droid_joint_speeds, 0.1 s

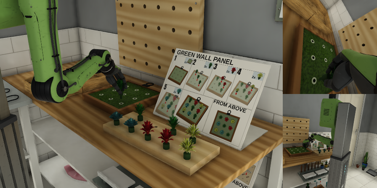R joints -8 0 108 -54 -33, 468 -173 94, 22 -32 -92, 90 44 6, 14, tips 15 31 124, 21 61 125, 4 59 125, -12 55 121. Torso joints 811. Base. Camera -597 -780 549, 84 40 -36, 41 -91 -4

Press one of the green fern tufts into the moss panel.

[0.00, 0.01, -0.03, 0.02, 0.00, 1.00, 0.000, 0.000, 0.000, 0.000, 0.000, 0.000, 0.000, 0.000, 0.000, 0.000, 0.000, 0.000, 0.000, 0.000, 0.000, 0.00]
